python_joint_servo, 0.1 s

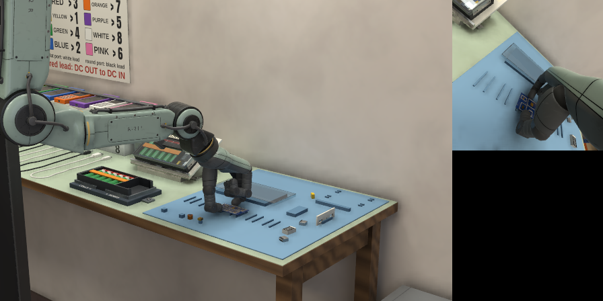R joints -50 -14 101 0 -49 -12, 331 315 2, 11 -5 -99, 51 86 1, 18, tips 23 30 129, 23 82 131, 8 53 79, -13 50 71. Torso joints 800. Camera 739 -1201 596, -25 93 -28, 96 26 0
arm.servo_j([-0.867, -0.241, 1.755, 0.008, -0.847, -0.211])
arm.gripper.move(0.018)
arm.move_thumb(0.023, 0.030, 0.129)
arm.move_index(0.023, 0.082, 0.131)
arm.move_middle(0.008, 0.053, 0.079)
arm.move_ring(-0.013, 0.050, 0.071)
torso.move(0.800)

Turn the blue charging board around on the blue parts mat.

arm.servo_j([-0.868, -0.241, 1.753, 0.005, -0.845, -0.209])
arm.gripper.move(0.020)
arm.move_thumb(0.023, 0.029, 0.129)
arm.move_index(0.023, 0.083, 0.131)
arm.move_middle(0.008, 0.053, 0.080)
